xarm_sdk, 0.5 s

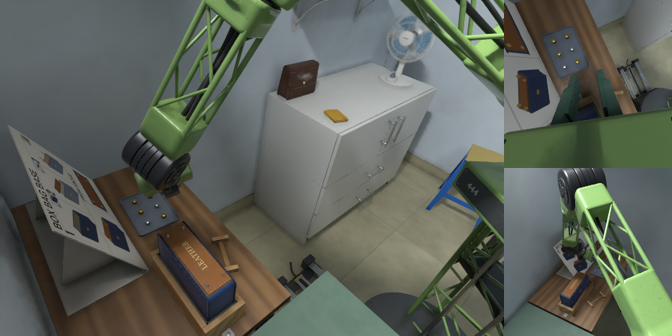R 915 -148 188, 3 -58 -82, -90 -36 22, 30. Base. Camera 810 444 730, -13 -77 -62, -99 8 9
arm.set_servo_cartesian([914.7, -148.4, 187.6, 164.7, -32.1, -59.8])
arm.set_gripper_position(242)
base.move(0.0, 0.0, 0.0)

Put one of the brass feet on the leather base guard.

arm.set_servo_cartesian([946.8, -212.8, 130.5, 172.3, -12.5, -64.3])
base.move(0.1, 0.1, 0.0)
